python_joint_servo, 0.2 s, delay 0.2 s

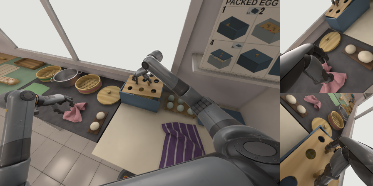R joints 43 36 -29 94 55 -82 -24, 646 -147 994, 9 -24 -97, 47 86 -17, 96, tips 16 -13 121, 28 96 127, 6 116 122, -17 100 121. L joints 10 35 12 107 59 -89 -31, 538 368 956, -1 0 -100, -76 64 0, 44, tips 16 -16 124, 26 -77 125, 6 -77 124, -13 -40 67. Torso joints 702. Base. Camera 128 -17 1456, 66 -14 -74, -20 -98 0
right.servo_j([0.755, 0.621, -0.513, 1.638, 0.956, -1.432, -0.420])
right.gripper.move(0.096)
right.move_thumb(0.016, -0.013, 0.121)
right.move_index(0.028, 0.096, 0.127)
right.move_middle(0.006, 0.116, 0.122)
right.move_ring(-0.017, 0.100, 0.121)
left.servo_j([0.168, 0.610, 0.212, 1.866, 1.022, -1.556, -0.545])
left.gripper.move(0.044)
left.move_thumb(0.016, -0.016, 0.124)
left.move_index(0.026, -0.077, 0.125)
left.move_middle(0.006, -0.077, 0.124)
left.move_ring(-0.013, -0.040, 0.067)
torso.move(0.702)
base.move(0.000, 0.000, 0.000)

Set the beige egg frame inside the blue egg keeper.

right.servo_j([0.754, 0.590, -0.530, 1.590, 0.958, -1.404, -0.424])
right.gripper.move(0.087)
right.move_thumb(0.015, -0.006, 0.123)
right.move_index(0.030, 0.099, 0.125)
right.move_middle(0.005, 0.098, 0.125)
right.move_ring(-0.018, 0.100, 0.121)
left.servo_j([0.167, 0.610, 0.214, 1.866, 1.023, -1.556, -0.546])
left.move_middle(0.006, -0.077, 0.125)
